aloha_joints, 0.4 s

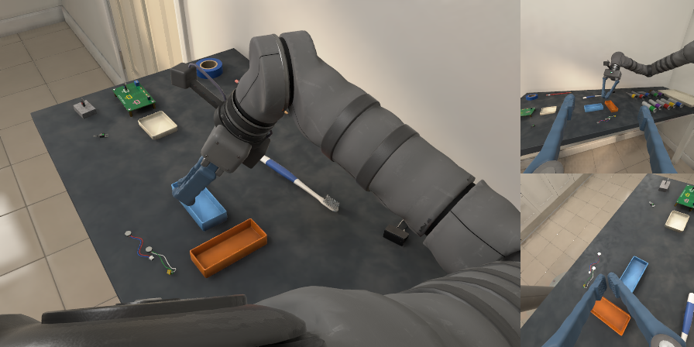R joints 35 51 -36 110 -127 91 -58, 514 -198 98, 18 53 -83, 94 -33 -1, 4. L joints 27 56 -38 108 -54 56 -100, 476 111 218, 11 -99 -7, -99 -11 -8, 124. Camera -9 -274 586, 74 -4 -67, -8 -100 -3
[0.470, 0.971, -0.662, 1.891, -0.950, 0.974, -1.752, 1.00, 0.610, 0.890, -0.622, 1.922, -2.218, 1.589, -1.005, 0.03]

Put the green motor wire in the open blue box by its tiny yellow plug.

[0.470, 0.971, -0.663, 1.891, -0.950, 0.974, -1.751, 1.00, 0.409, 0.891, -0.632, 2.158, -2.453, 1.481, -0.659, 0.06]
